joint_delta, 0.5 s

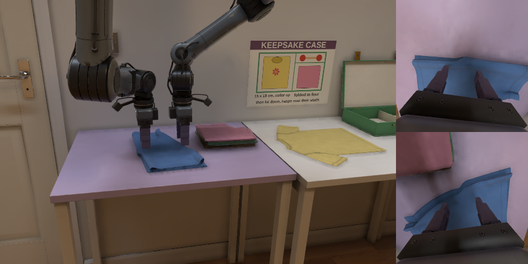R joints 63 -4 -121 71 -55 -16 75, 347 37 58, 0 0 -100, -100 -3 0, 62. L joints -9 6 -11 95 -38 -83 -39, 341 169 58, 0 0 -100, 100 4 0, 62. Torso joints 769. Base. Camera -693 200 455, 92 -19 -33, -20 -98 1

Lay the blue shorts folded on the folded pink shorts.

R475488486458526500472500 L516526462458526542511500 B500500500
